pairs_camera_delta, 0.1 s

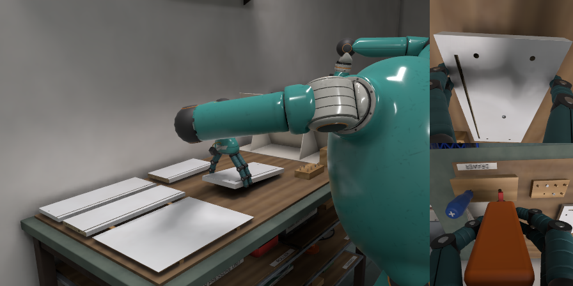R 473 -133 1528, -7 95 31, -64 19 -75, 35, tips 0 -27 145, 12 26 146, -12 26 146. L 47 116 1311, 9 95 30, -76 -13 64, 126, tips 0 78 144, 12 -78 145, -12 -77 145. Base. Camera 480, -3 -97 -24

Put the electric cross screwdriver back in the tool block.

R: position x=+0 y=-1 z=-1 grip=-15 thumb thumb_x=+0 thumb_y=+32 thumb_z=-13 index index_x=+0 index_y=-27 index_z=-10 middle middle_x=+0 middle_y=-28 middle_z=-11 | L: position x=-13 y=-4 z=-10 rotation rx=-2.4 ry=-0.6 rz=+1.9 grip=-3 thumb thumb_x=+0 thumb_y=-14 thumb_z=+4 index index_x=+0 index_y=+11 index_z=+4 middle middle_x=+0 middle_y=+11 middle_z=+4 | base forward=+0 left=+0 turn_left=+0.0
